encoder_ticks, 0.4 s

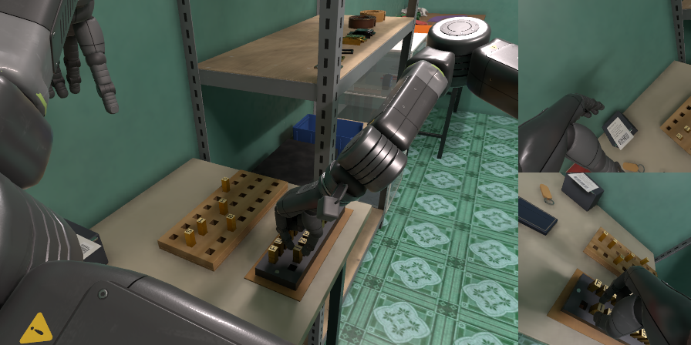R joints 110 30 -109 127 51 -75 96, 439 -47 835, 1 -1 -100, 98 18 0, 6, tips 15 31 124, 16 60 126, 7 45 63, -10 43 56, -22 41 51. L joints 116 27 -67 72 69 -97 40, 620 161 1133, 0 0 -100, -100 0 0, 96, tips 15 12 123, 21 -106 124, 4 -106 125, -13 -107 122, -28 -104 102. Torso joints 191. Base. Camera 139 345 1283, 60 -61 -51, -73 -68 -5
3300,2388,813,3492,2633,1199,3139,6,15,31,124,16,60,126,7,45,63,-10,43,56,-22,41,51,3365,2355,1290,2867,2829,941,2503,96,15,12,123,21,-106,124,4,-106,125,-13,-107,122,-28,-104,102,191,0,0,2048

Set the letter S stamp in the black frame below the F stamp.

3328,2356,839,3401,2702,1229,3068,10,15,29,124,15,63,126,7,44,69,-10,41,62,-22,39,56,3364,2354,1290,2866,2829,942,2502,96,15,12,123,21,-106,124,4,-106,125,-13,-107,122,-28,-104,102,191,0,0,2048
